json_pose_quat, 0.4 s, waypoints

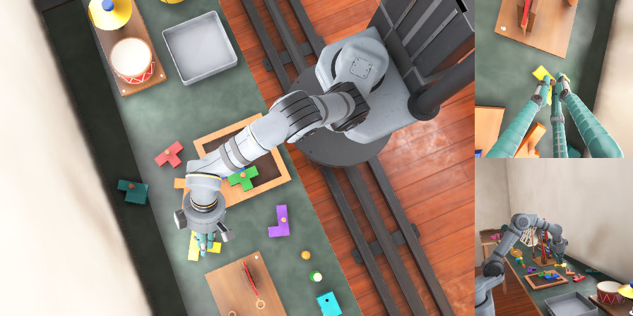R 650 285 40, 26 45 -85, 41 75 52, 16. Camera 555 321 1338, -6 -17 -98, -92 40 -1
{"arm": {"position": [0.650, 0.285, 0.040], "rotation": [0.070, 0.240, 0.932, 0.261], "gripper": 0.016}}

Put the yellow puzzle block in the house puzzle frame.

{"arm": {"position": [0.650, 0.285, 0.060], "rotation": [0.070, 0.241, 0.932, 0.260], "gripper": 0.000}}
